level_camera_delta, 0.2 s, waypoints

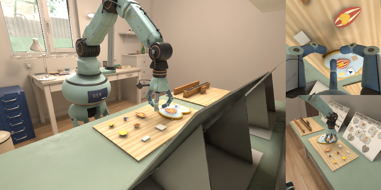R 72 276 635, 0 100 2, 25 -1 97, 36, tips 0 -26 132, 22 13 132, -22 13 133. Base. Camera 335, 0 32 95, 100 -1 0

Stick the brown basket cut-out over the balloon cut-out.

R462502463500500500499t500501500i501500500m500500500
